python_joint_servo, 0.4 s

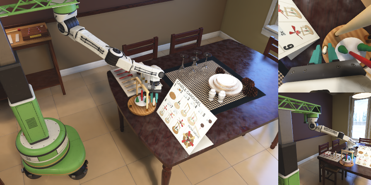R joints 65 71 -109 45 -112 70 112, 748 -421 81, -17 -30 -94, -87 49 1, 24. Torso joints 554. Base. Camera 30 -1498 1264, 37 67 -65, 88 -48 0
arm.servo_j([1.134, 1.234, -1.900, 0.792, -1.959, 1.218, 1.955])
arm.gripper.move(0.024)
torso.move(0.554)
base.move(0.000, 0.000, 0.000)

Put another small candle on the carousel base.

arm.servo_j([1.226, 1.370, -1.922, 1.104, -1.957, 1.280, 1.939])
arm.gripper.move(0.027)
